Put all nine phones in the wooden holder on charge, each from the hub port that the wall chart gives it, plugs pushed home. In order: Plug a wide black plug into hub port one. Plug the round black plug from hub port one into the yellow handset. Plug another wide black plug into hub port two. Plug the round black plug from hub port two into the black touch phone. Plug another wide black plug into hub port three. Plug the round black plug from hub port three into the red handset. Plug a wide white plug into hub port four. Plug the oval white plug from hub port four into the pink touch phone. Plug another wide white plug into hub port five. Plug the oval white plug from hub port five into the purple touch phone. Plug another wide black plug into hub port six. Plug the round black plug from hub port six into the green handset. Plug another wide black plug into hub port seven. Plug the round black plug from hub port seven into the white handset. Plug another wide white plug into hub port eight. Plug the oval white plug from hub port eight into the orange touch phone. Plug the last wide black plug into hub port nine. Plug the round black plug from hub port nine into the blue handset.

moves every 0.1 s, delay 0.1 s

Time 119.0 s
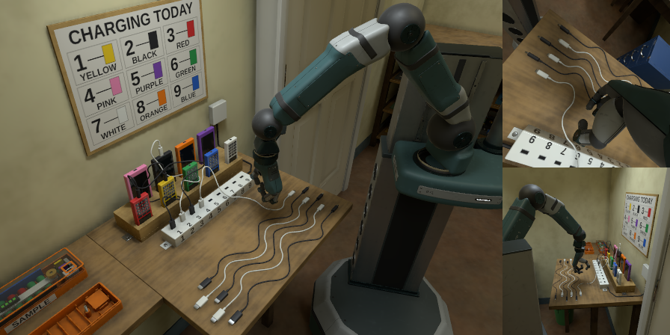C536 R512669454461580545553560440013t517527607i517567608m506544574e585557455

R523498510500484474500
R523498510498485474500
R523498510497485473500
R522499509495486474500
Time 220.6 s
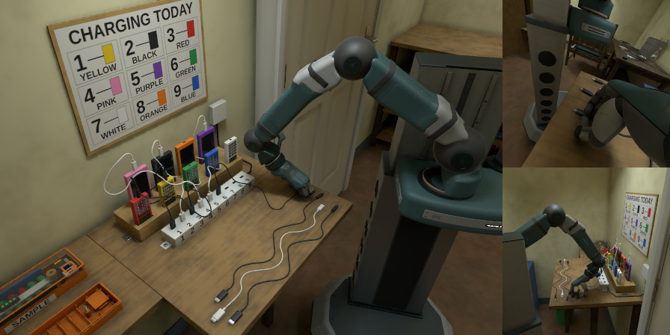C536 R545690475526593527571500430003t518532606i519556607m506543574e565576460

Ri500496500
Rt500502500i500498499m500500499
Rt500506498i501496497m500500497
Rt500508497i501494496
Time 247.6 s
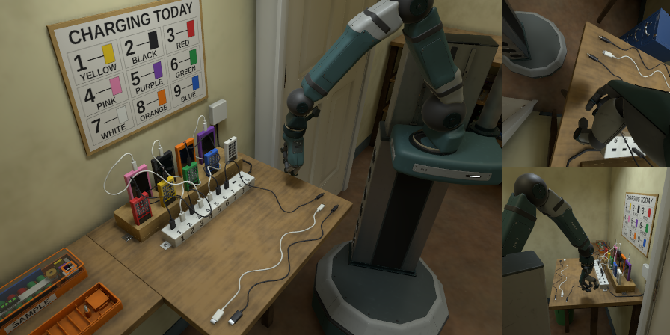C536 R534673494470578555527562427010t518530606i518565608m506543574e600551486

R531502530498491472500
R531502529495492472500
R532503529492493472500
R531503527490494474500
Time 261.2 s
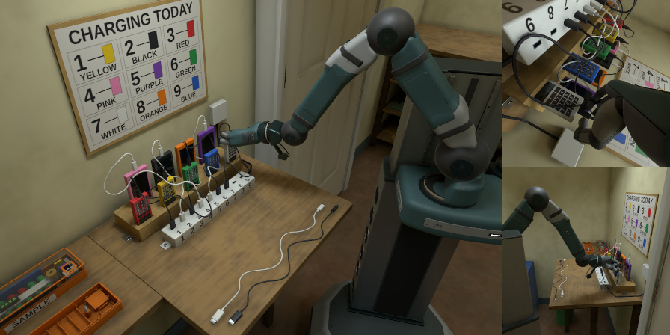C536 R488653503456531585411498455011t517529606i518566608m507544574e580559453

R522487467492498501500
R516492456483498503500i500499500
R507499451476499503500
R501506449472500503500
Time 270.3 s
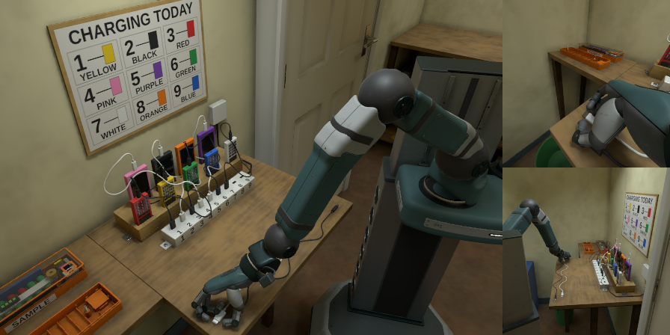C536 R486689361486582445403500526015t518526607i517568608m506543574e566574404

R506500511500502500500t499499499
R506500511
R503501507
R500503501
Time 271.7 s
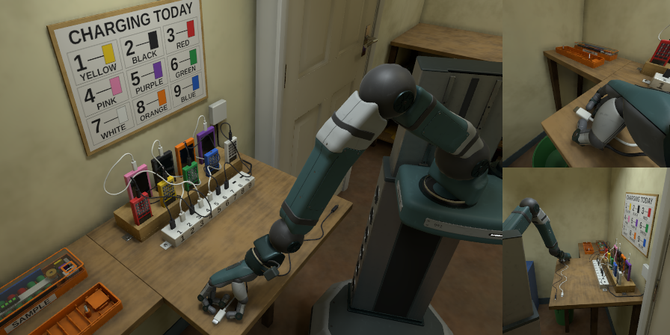C536 R488689366484582445404500528011t518528607i518565608m506543574e567572406

Rt499502500i500495500
Rt499502500i500495500
Rt499503500i500495500
Rt499504499i500495500
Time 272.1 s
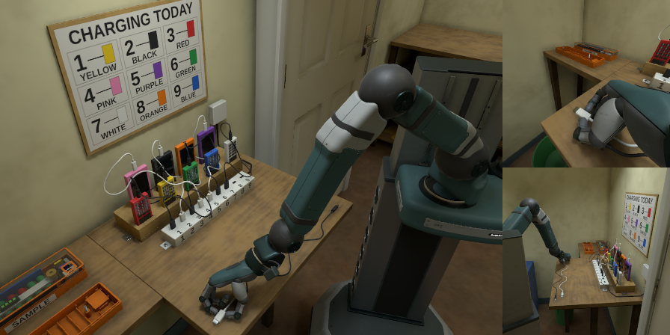C536 R488689366484582445404500528006t518530607i518560608m506543574e567572406

Rt499500499i500499499
Rt500503498i501497498m500500499
Rt500506497i501494496m500500497
Rt500507497
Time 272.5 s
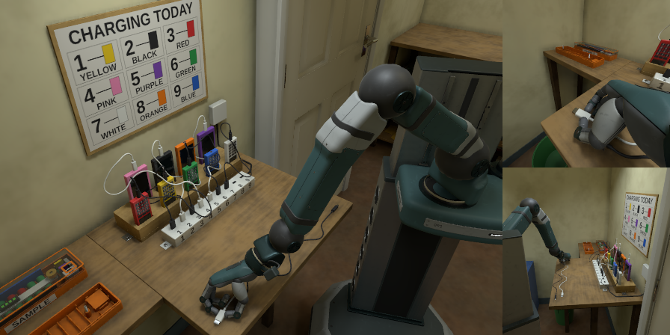C536 R488689366484582445404500528004t518532606i518559607m506543573e567572406

Rt500507497i501492496m500500497
Rt501507497m500500497
Rm500500497
Rm500500497
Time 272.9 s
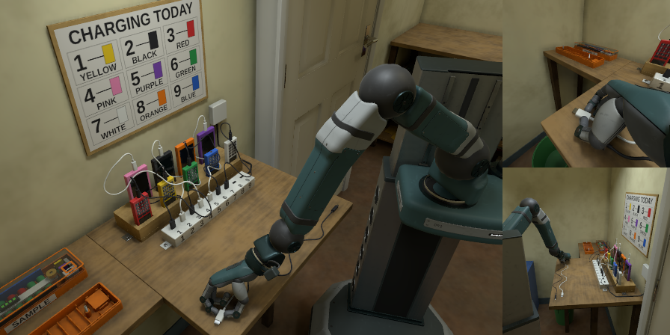C536 R488689366484582445404500528003t518533606i518559608m506543570e567572406

hold
Rm500500497
R500497499
R500492500m500500497
R500484500t500504498i501493497m500501498
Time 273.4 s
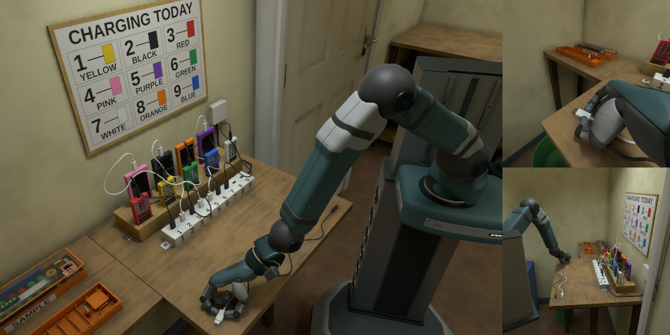C536 R488689366484582445404500528003t518533606i518559608m506543566e567572406

R500479500t500501499i501495498m500501498
R500477503504497503500m500501499
R500478507509492505500m500501500
R500483512514488508500
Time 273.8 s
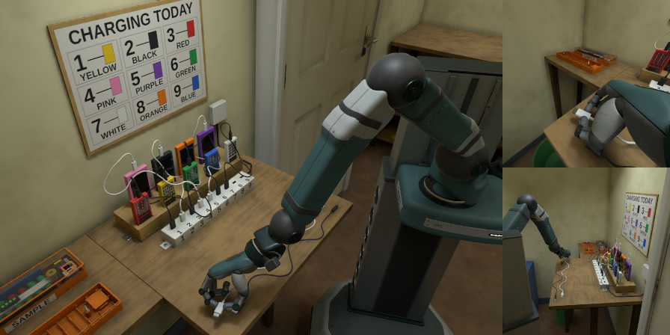C536 R488682366484582445404499527004t518533606i518559608m506544563e571567408

R500488514518485510500
R500492516520484511500
R500493516520484512500
R501493516520485512500t500502499i501495497m500500501
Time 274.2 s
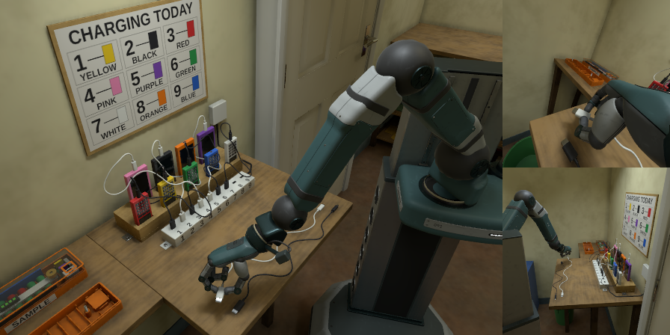C536 R488676373481592465402481504004t518533606i518559608m506545564e574563411

R501494516521485511500t500503499i501494497
R500494516522485511500t500501499i501495497m500499500
R501494517522485511500
R501494517522486511500
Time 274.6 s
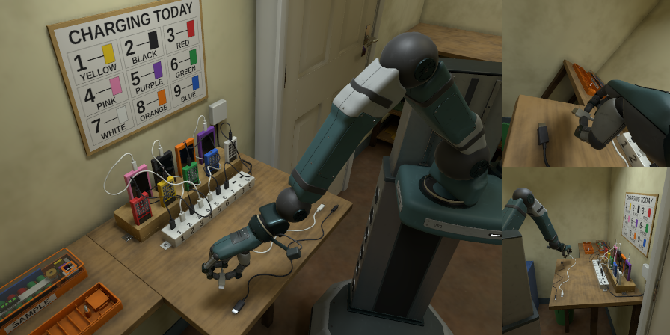C536 R488673381470595488409468474004t518533606i518559608m506545564e576560413

R501494516522486511500
R501495516523486510500
R502496517523487510500
R502495517523487511500
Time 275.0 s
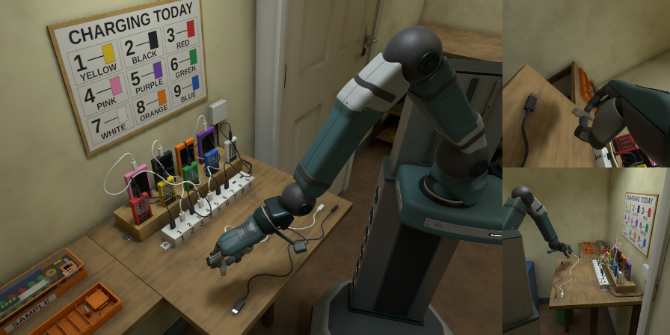C536 R488670389455589511423468446004t518533606i518559608m506544564e578558415

R501495517523488511500
R501496518524488510500
R501496518524489510500
R501497516522490509500
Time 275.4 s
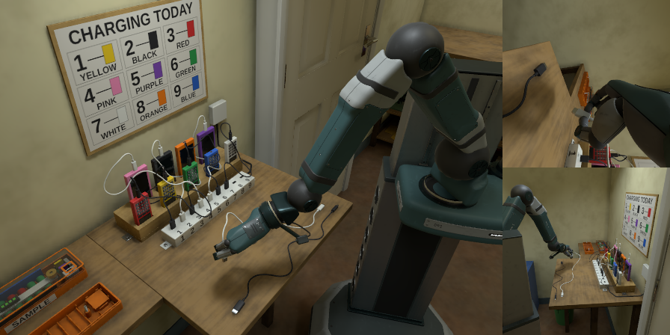C536 R488668396439574529439479424004t518533606i518559608m506544564e579557417

R501497514520492508500
R500498512516494506500
R500498509511496505500
R500500506507498503500
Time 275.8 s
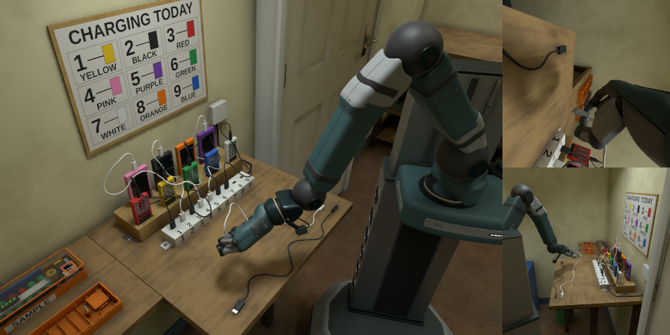C536 R488666402428557538450495413004t518533606i518559608m506544564e579557418

hold
R500500501
hold
hold
R500500500500500500500
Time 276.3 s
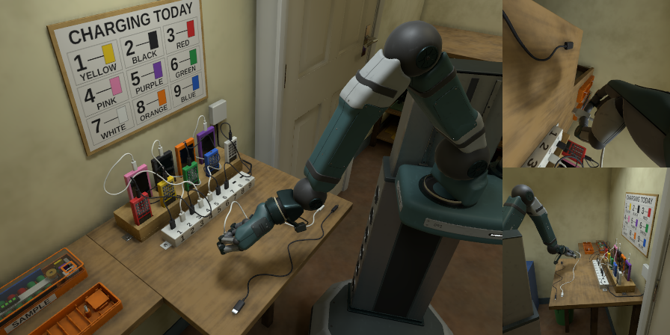C536 R488666404424551541453500412004t518533606i518559608m506544564e579557419

B495500500
B485500500
B472500500
B460500500
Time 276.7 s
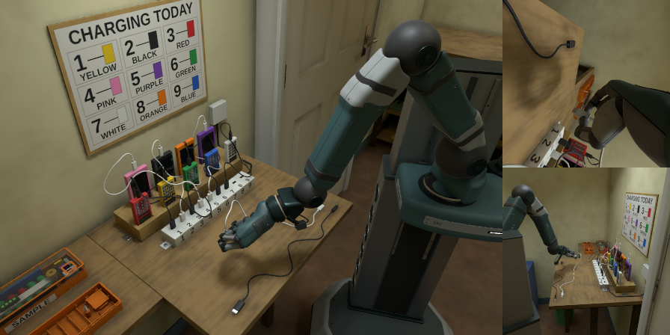C536 R488666408424551541453501412004t518533606i518559608m506544564e580557421

B449500500
B442500500
B437500499
B435500499
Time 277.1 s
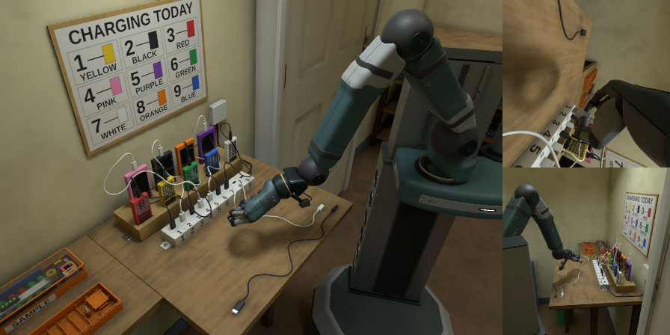C536 R493666429424551541453500412004t518533606i518559608m506544564e584557441

B435500500
B438500500
B444500500
B452500500
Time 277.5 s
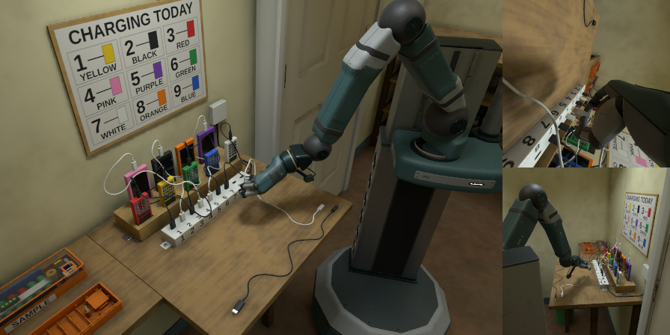C536 R499666456424551541453500412004t518533606i518559608m506544564e590557467

B463500500
B475500500
B488500500
hold
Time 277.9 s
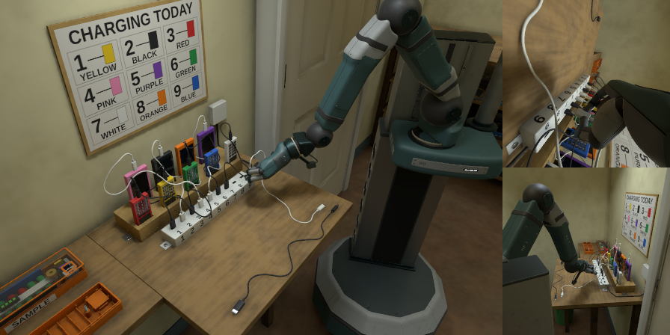C536 R503665469424551540453500412004t518533606i518559608m506544564e594557483

hold
R500500500
hold
hold
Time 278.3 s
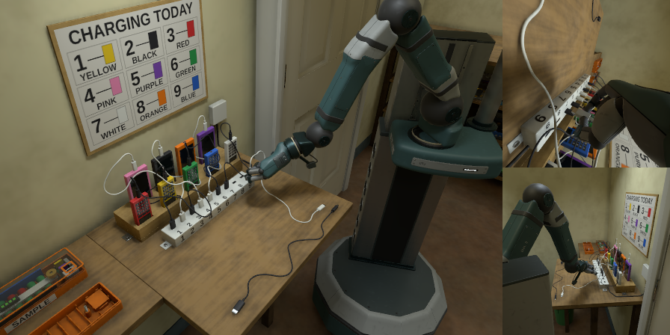C536 R503666469424551541453500412004t518533606i518559608m506544564e594557484

R486499507500502500500
R473499514500504500500
R472505515500504500500
R480512512500503500500t501502499i501494497m500501500
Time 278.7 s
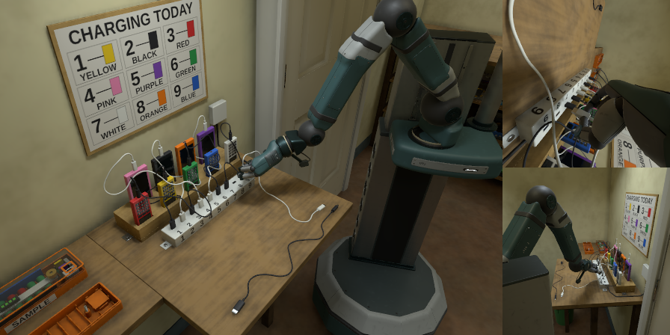C536 R495666473426552543450500413004t518533606i518559608m506544564e592559485

R487513509500502500500t501503499
R491511507500502500500t501502499i501495497
R496506504t500502499
hold
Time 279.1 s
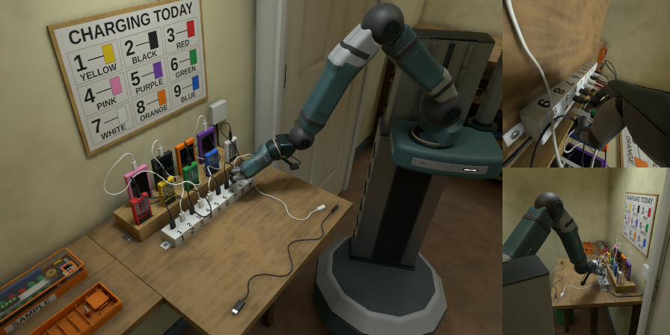C536 R490671476427552545447500415004t519532607i518558608m506545564e586564486

Rt499504498i501495498
hold
hold
R500502499503498499500
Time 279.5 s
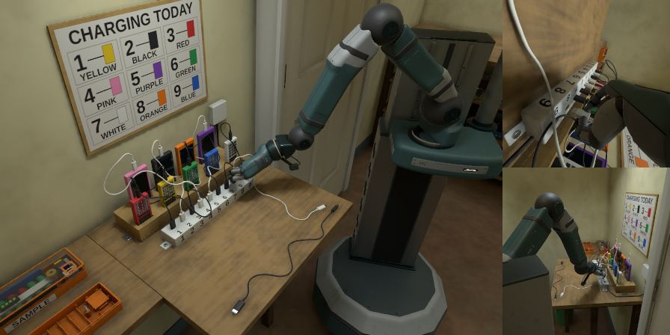C536 R490671477427552545447500415004t518533607i518559608m506545564e586564486

R500504499506497498500
R500506499505498498500
R500506500
R500505500
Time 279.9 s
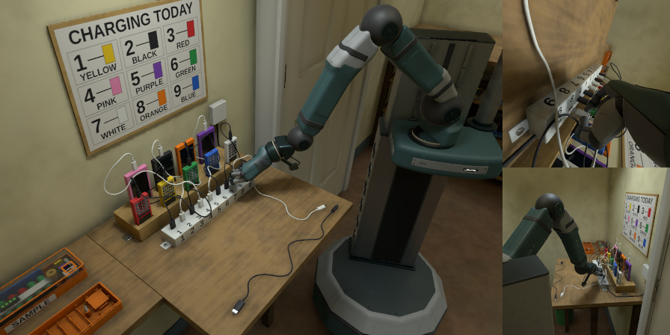C536 R490673476427551546450507414004t518533607i518559608m506545564e585564485

R500504500500500500500
R500504500
R500503500
R500503500i501494497
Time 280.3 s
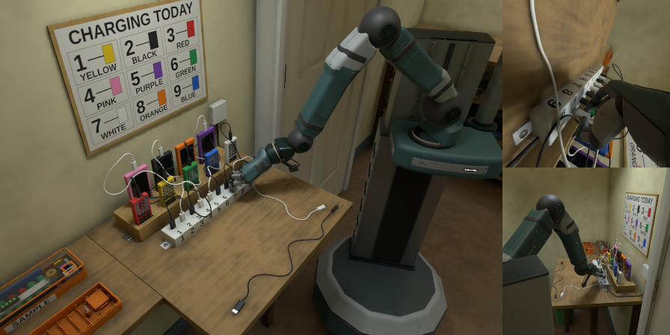C536 R490674476427551546450506414004t518533607i518559608m506545564e584565485

Rt501505498i501493497
Rt501506497i501492496
Rt501507497m500500499
Rt502508496i502490495
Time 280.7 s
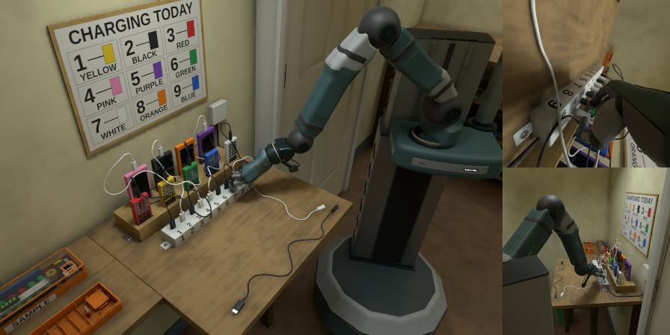C536 R490674476427551546450507414004t517533607i518559609m506545564e584566485

R500499501
R500497501
R500495501t501507496i502491495
R500494500t500505498i501494497
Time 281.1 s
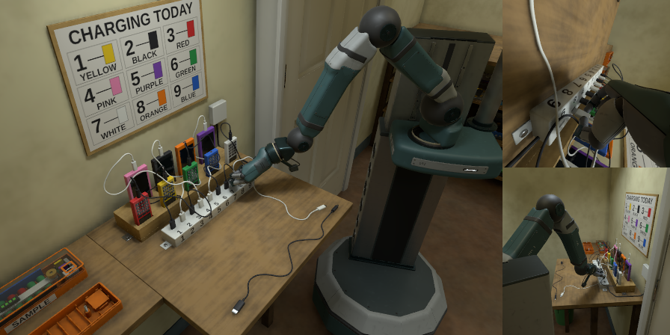C536 R490674476427551546450507414004t518533607i518558609m506545563e584565485

Rt500504498
Rm500500501
hold
hold
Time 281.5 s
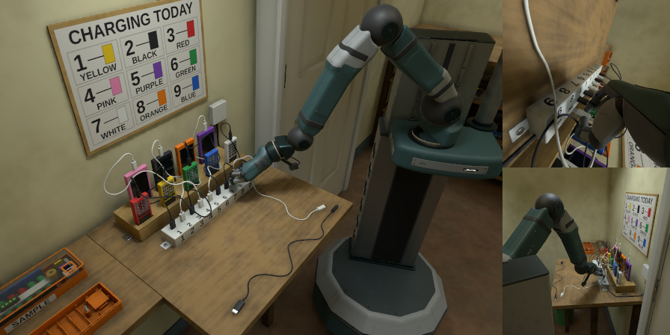C536 R490672476427551546450507414004t518533607i518558609m506545563e585564485

R500502500499501499500
R501503500498501499500
R501504500
R501505500
R500504500
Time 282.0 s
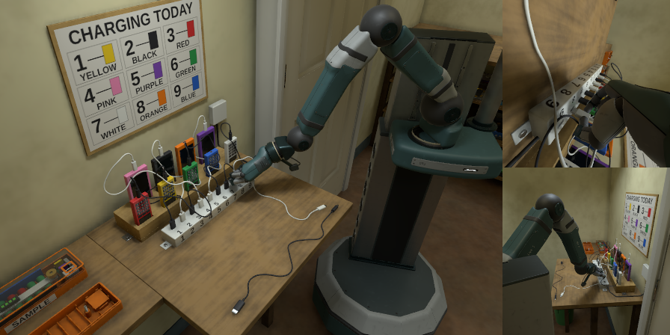C536 R491674476428552546449506414004t518533607i518558609m506545564e585565485

R500503500
Rt501505498
Rt501506497i501493496
Ri501492496m500500499
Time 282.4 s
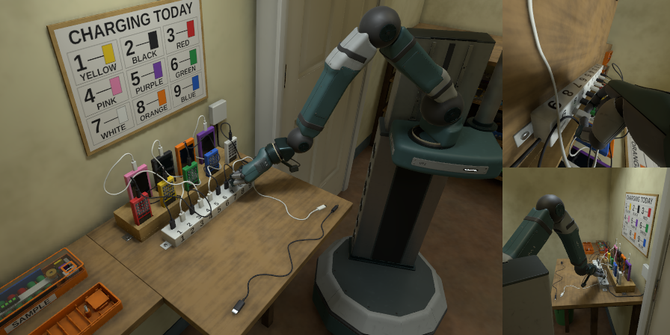C536 R491674476428552546449505414004t517533607i518558609m506545564e584565485

Rt502507496i502491495
Rt501509496i502490495
R500499500
R500496500
R500496500t501508496i501491495
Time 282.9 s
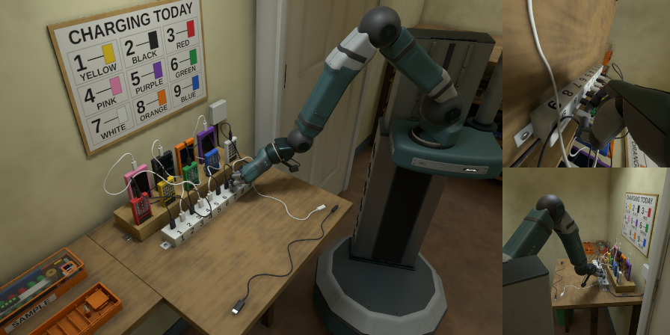C536 R491674476428552546449506414004t517533607i518558609m506545563e584565485

Rt501505497i501493496
Rt501504498i501494497
Rm500500501
hold
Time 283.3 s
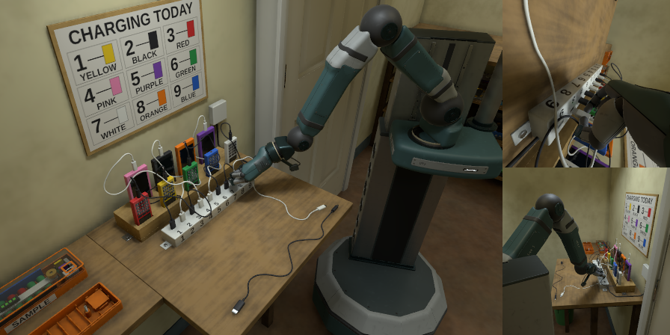C536 R491673476428552546449506414004t518533607i518558609m506545563e585565485

hold
R500500500499500503500
R500500500499500507500
R500501500499500509500
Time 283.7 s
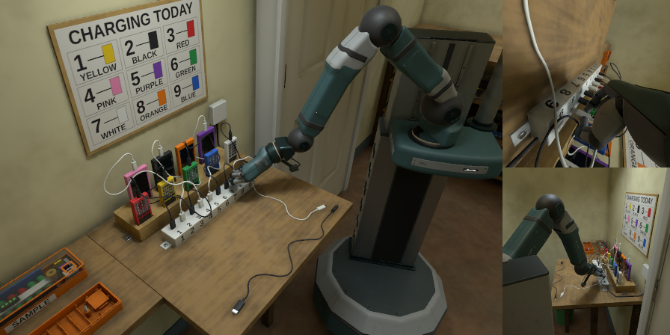C536 R491673476427551546449504414004t518533607i518558609m506545564e585565485

R501501500500500508500
R501503500500500505500
R500503500
R500504500
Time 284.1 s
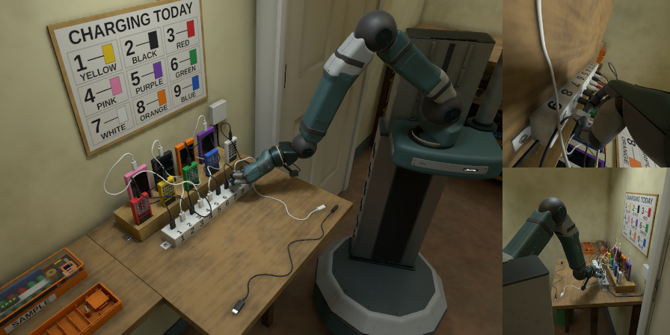C536 R491674476422544545449498414004t518533607i518558609m506545564e582568485

R500504500
hold
Rt500505497i501493496
Rt501506497
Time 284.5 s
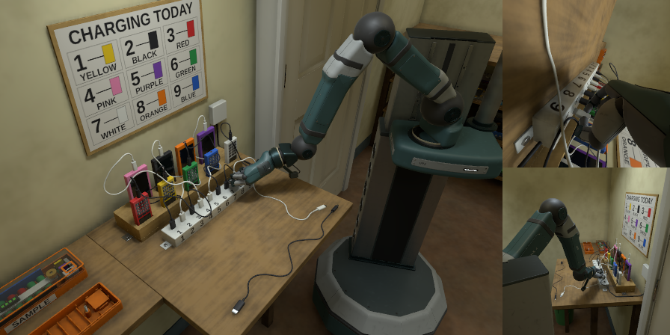C536 R491674476422543545449498414004t518533607i518558609m506545564e581569485

Rt501507497i502492496m500500499
Rt501510495i502489494
Rt502516492i504484490m500500501
Rt503521487i505479485m500500501
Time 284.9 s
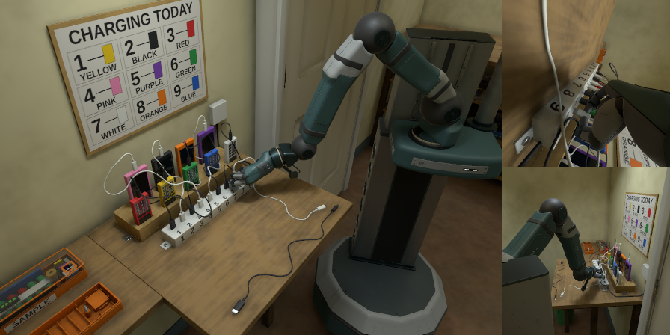C536 R490674476422543545449498414004t517533607i518558609m506545563e581569485

R501504500
R501508500m500500499
R501510500
R501512501
